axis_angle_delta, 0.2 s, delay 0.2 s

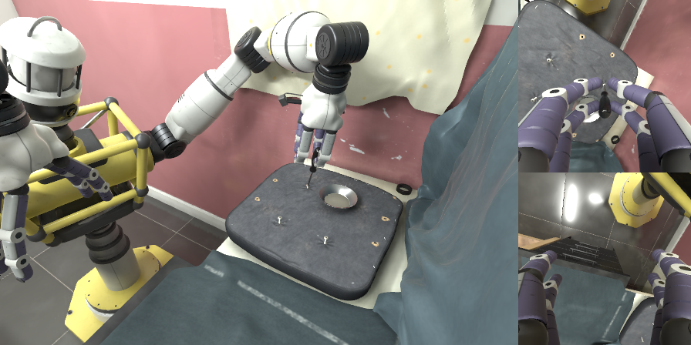R 479 -83 218, 0 0 -100, -58 81 0, 202, tips 29 -117 235, 29 116 235, -29 116 235, -29 -116 235. L 642 559 223, -24 10 -96, -68 70 24, 11, tips 29 19 235, 29 -18 235, -29 -22 235, -29 24 235. Camera 1106 -32 672, -62 53 -58, 65 76 0

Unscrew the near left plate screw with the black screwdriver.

right position: 0.0 0.0 0.0; index: 0.0 0.0 0.0; middle: 0.0 0.0 0.0; ring: 0.0 0.0 0.0
left position: -0.7 1.7 0.4; rotation: -0.23 0.13 -0.96 37.6; gripper: 1.2; thumb: 0.0 0.0 0.0; index: 0.0 0.0 0.0; middle: 0.0 4.8 -2.6; ring: 0.0 -5.0 -2.6
